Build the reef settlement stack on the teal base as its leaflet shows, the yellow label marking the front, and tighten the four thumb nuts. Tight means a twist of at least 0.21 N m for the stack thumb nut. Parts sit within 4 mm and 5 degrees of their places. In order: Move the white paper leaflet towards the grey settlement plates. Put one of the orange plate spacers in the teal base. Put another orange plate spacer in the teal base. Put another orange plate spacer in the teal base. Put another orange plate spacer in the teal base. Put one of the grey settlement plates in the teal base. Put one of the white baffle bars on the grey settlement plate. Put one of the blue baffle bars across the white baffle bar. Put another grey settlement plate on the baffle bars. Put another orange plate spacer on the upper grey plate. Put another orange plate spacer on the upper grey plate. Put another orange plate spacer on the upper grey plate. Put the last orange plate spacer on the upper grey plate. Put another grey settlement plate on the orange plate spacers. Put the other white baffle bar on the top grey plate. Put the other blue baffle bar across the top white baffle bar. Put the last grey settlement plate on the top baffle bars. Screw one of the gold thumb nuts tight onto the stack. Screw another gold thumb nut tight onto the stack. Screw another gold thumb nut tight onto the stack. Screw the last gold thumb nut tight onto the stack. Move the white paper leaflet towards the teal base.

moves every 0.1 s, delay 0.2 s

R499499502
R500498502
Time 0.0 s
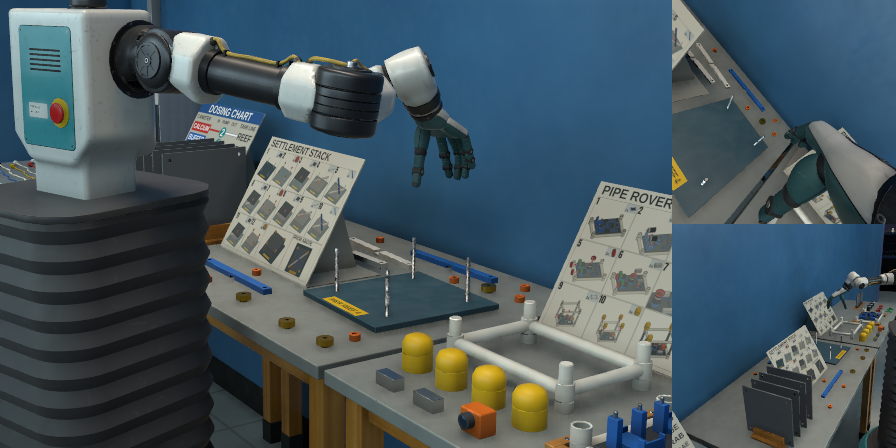C513 R541583703500600500563500578096t515488623i521606624m504606625r487607622l472604602e498538608

R504496501500501499500e499505500
R510493500501503497500e499512502
R518489498502505495500e500518504
R524486496502506494500e500520505
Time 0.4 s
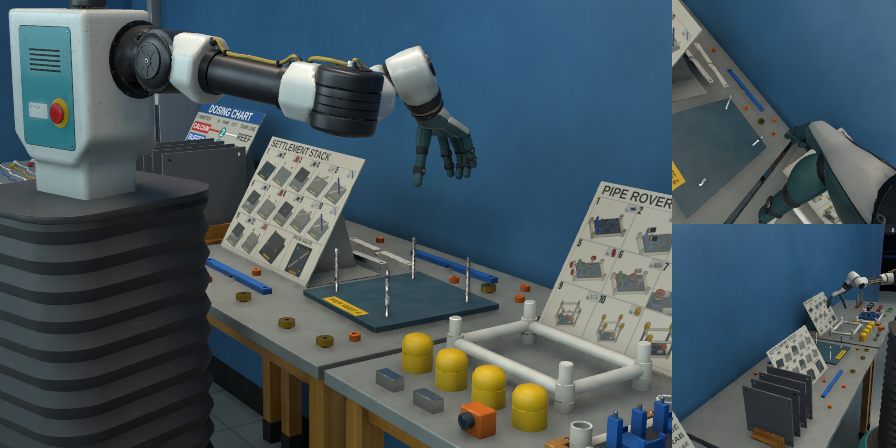C513 R542582703501600500564499577096t515488623i521606624m504606625r487607622l472604602e498538608

R529484495502508493500e499525508
R532483493502510493500
R534481492502512493500
R534481492502513494500
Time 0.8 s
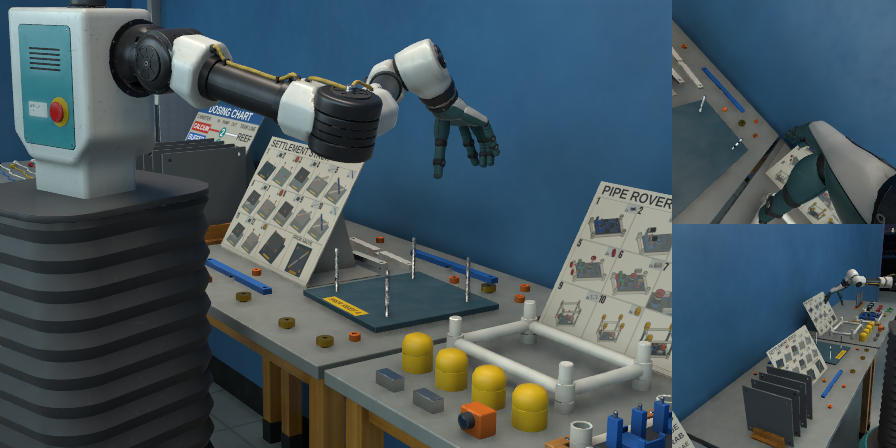C513 R553577701509600503571491570096t515488623i521606624m504606625r487607622l472604602e498546610

R532483492502514495500
R529485494502514497500
R524488497501514499500
R519490501501514501500
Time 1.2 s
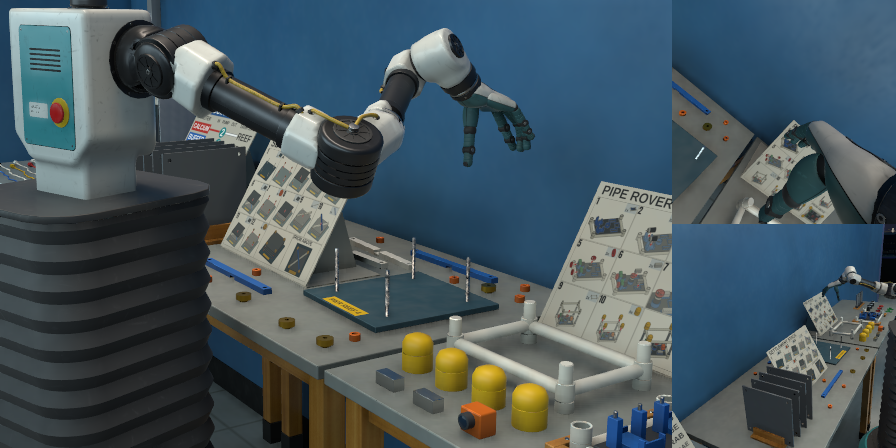C513 R567570697517599504581484556096t515488623i521606624m504606625r487607622l472604602e499560619

R512491506501512503500
R507492510500510504500
R502492514499509505500
R497491517499507506500
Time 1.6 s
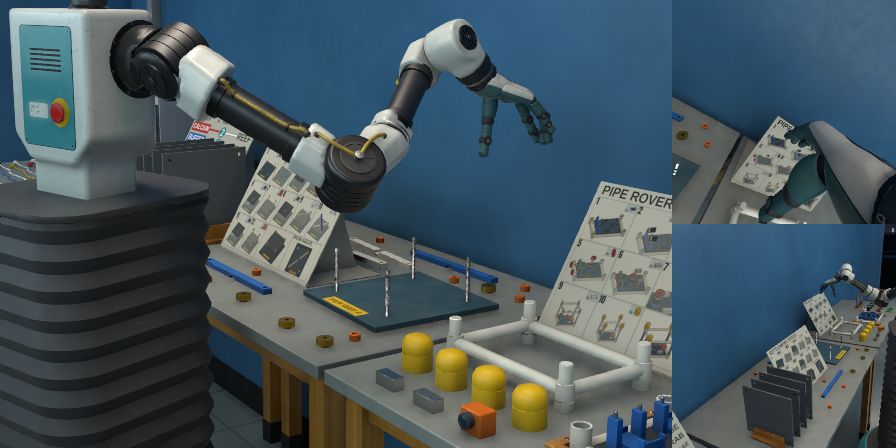C513 R575567698514599503591486540096t515488623i521606624m504606625r487607622l472604602e500570638

R494490519499505506500
R492490519499504506500
R491490517499503505500
R491491514499502504500
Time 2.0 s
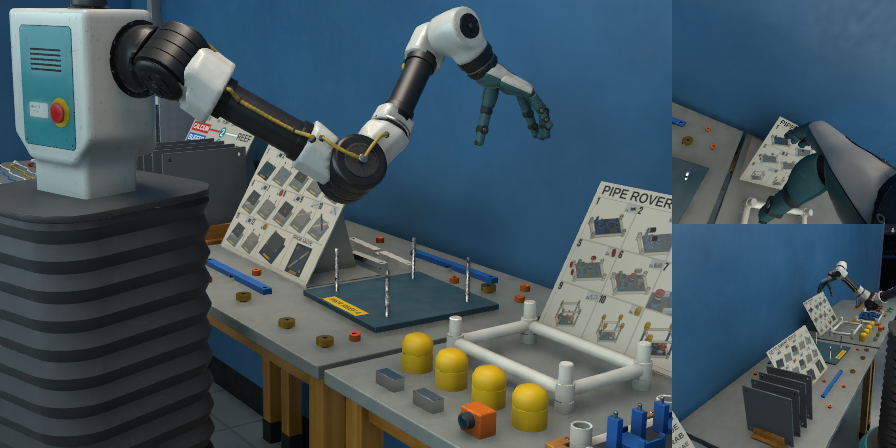C513 R574564705506600501595494532096t515488623i521606624m504606625r487607622l472604602e501571659

R493492510
R495494506500500501500
R497496502500500501500
hold
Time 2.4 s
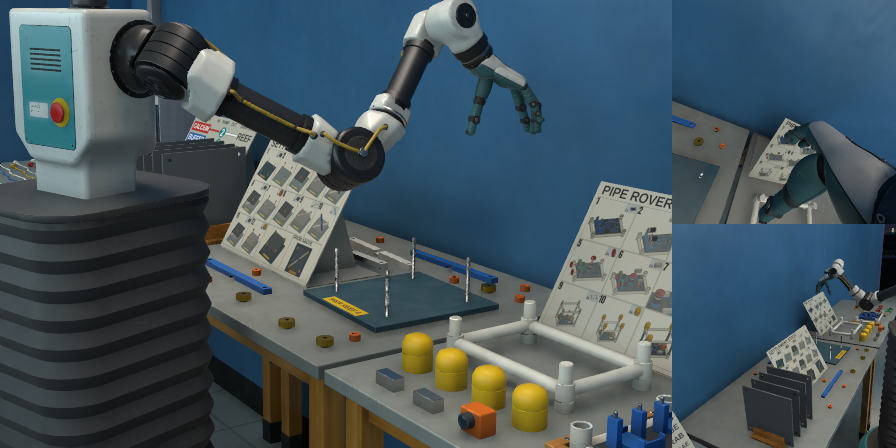C513 R571561711501600500596499529096t515488623i521606624m504606625r487607622l472604602e500569672

hold
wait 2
R497497500
R496496500
hold
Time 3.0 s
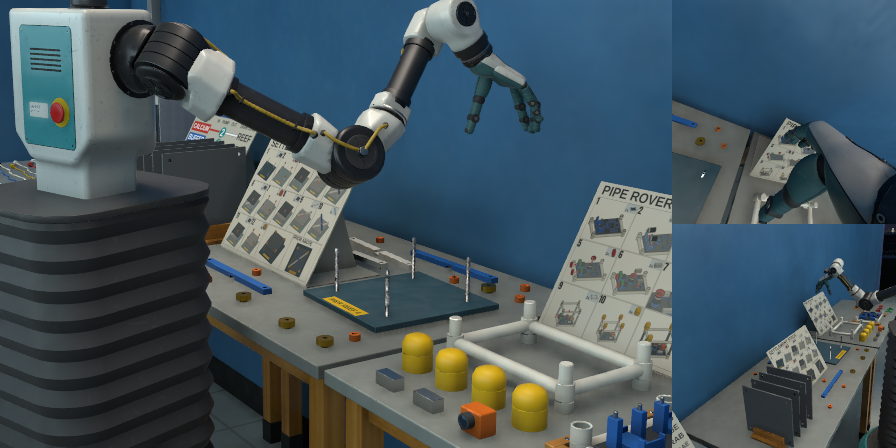C513 R571561711500600500596500529096t515488623i521606624m504606625r487607622l472604602e501568672

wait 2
R499497500
R499491500e500493498
R498482500e500484498
R498474500e500476498
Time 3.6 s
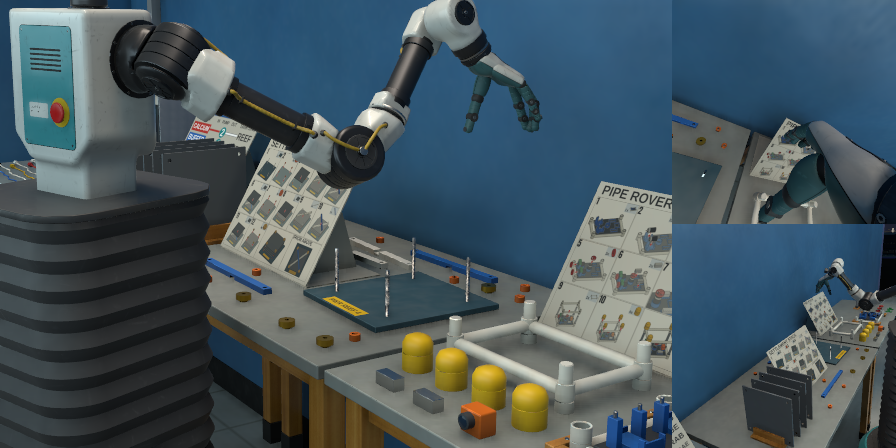C513 R570560711500600500596500529096t515488623i521606624m504606625r487607622l472604602e501568672

R498475500e499476498
R498481500e499480497
R498489500e499488497
hold
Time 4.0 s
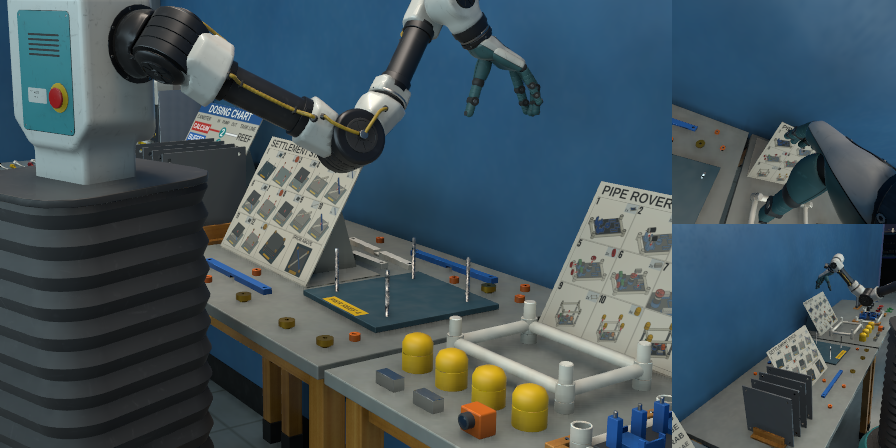C513 R570552711500600500596500529096t515488623i521606624m504606625r487607622l472604602e500560673

hold
hold
hold
hold
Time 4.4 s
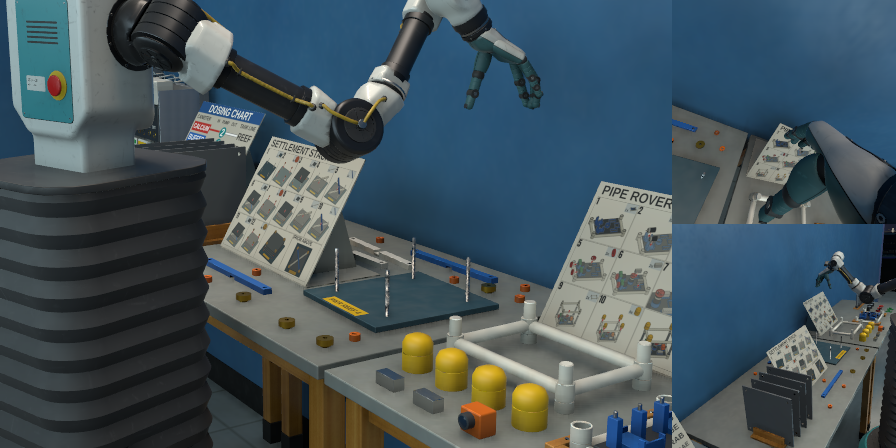C513 R570550711500600500596500529096t515488623i521606624m504606625r487607622l472604602e500558672

B501501501
B504509509
B509523523
B514538536
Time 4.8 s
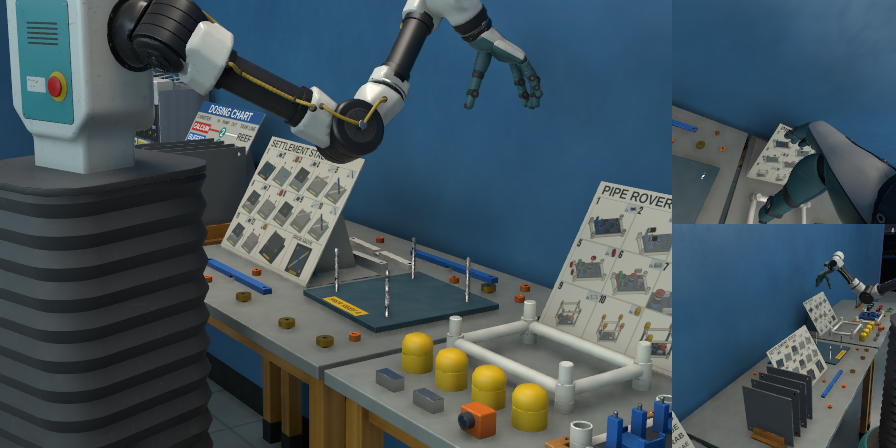C513 R570550713500600500595500530096t515488623i521606624m504606625r487607622l472604602e499557675

B517548545
B519551549
B518548547
B515539538
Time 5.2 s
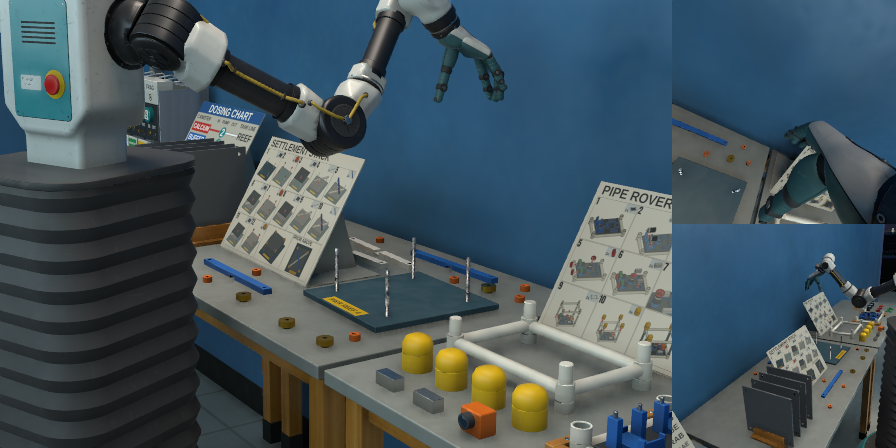C513 R555550747500600500592500540096t515488623i521606624m504606625r487607622l472604602e492558697

B509525525
B504511512
B505509511
B513520522
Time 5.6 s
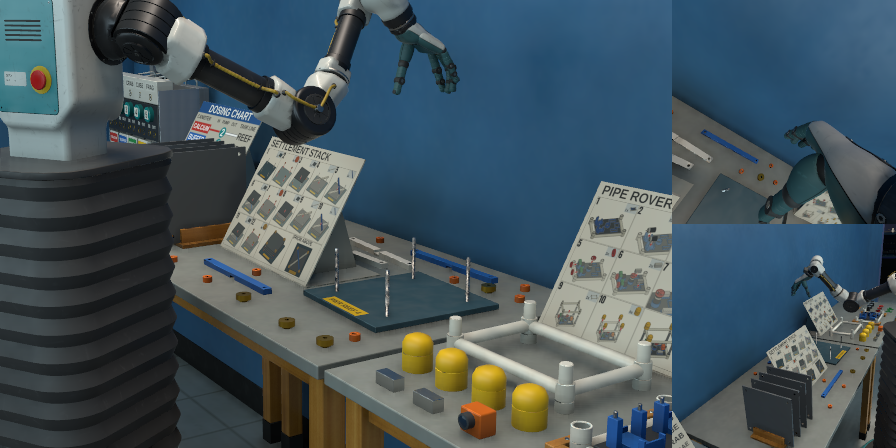C513 R539549777500600499587500549096t515488623i521606624m504606625r487607622l472604602e481558722

B521533536
B527543546
B529547549
B528545548
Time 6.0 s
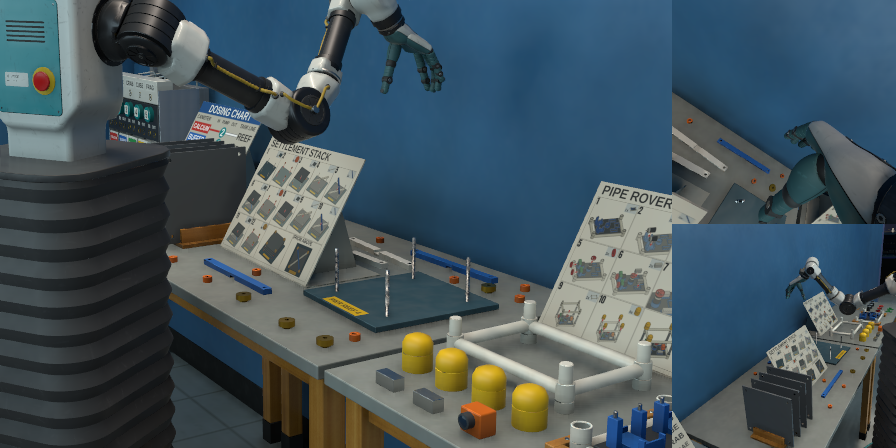C513 R530550795499600501583500555096t515488623i521606624m504606625r487607622l472604602e474558737

B523536539
B515523526
hold
hold
